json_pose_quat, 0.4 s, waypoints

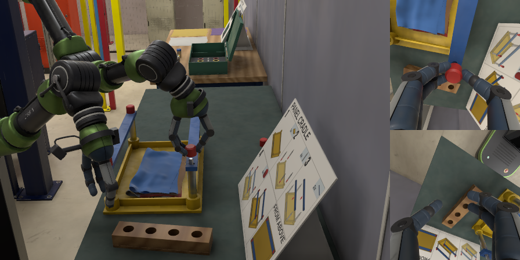R 421 -386 197, 0 0 -100, -59 81 0, 41, tips 0 -30 145, 12 29 147, -12 29 146. L 583 -152 183, 0 0 -100, 99 13 0, 16, tips 0 17 144, 12 -15 146, -12 -17 146. Base. Camera 671 -1145 668, -7 91 -40, 100 6 -4
{"right": {"position": [0.421, -0.386, 0.197], "rotation": [0.002, -0.309, 0.951, 0.001], "gripper": 0.041, "thumb": [0.000, -0.030, 0.145], "index": [0.012, 0.029, 0.147], "middle": [-0.012, 0.029, 0.146]}, "left": {"position": [0.583, -0.152, 0.183], "rotation": [0.000, -0.659, -0.752, 0.002], "gripper": 0.016, "thumb": [0.000, 0.017, 0.144], "index": [0.012, -0.015, 0.146], "middle": [-0.012, -0.017, 0.146]}, "base": [0.000, 0.000, 0.000]}

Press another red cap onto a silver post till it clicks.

{"right": {"gripper": 0.042, "thumb": [0.000, -0.029, 0.146]}, "left": {"position": [0.583, -0.151, 0.179], "rotation": [0.005, -0.659, -0.752, 0.032], "gripper": 0.002, "thumb": [0.000, -0.003, 0.136], "index": [0.012, 0.004, 0.138], "middle": [-0.012, 0.003, 0.137]}}
